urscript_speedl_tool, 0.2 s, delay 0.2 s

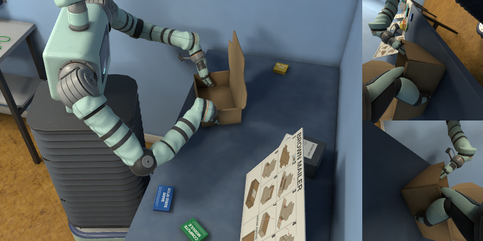R 93 1150 1154, 47 88 5, -9 -1 100, 5, tips 11 30 104, 18 47 104, 4 48 105. L 76 1151 1386, 46 89 6, -12 0 99, 5, tips 12 -29 104, 17 -47 105, 4 -47 104. Base. Camera 1173, -3 70 71, 100 4 0

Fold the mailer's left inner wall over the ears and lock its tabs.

speedl(in_tool([0.000, 0.000, 0.000, 0.00, 0.00, 0.00]), a=5) # right
rq_move(222) # right
set_thumb([0.000, -0.011, 0.001]) # right
set_index([0.000, 0.010, 0.001]) # right
set_middle([0.000, 0.012, 0.001]) # right
speedl(in_tool([0.000, 0.000, 0.000, 0.00, 0.00, 0.00]), a=5) # left
rq_move(221) # left
set_thumb([-0.001, 0.011, 0.001]) # left
set_index([0.000, -0.012, 0.000]) # left
set_middle([0.000, -0.009, 0.000]) # left
set_base([0.000, 0.000, 0.00])
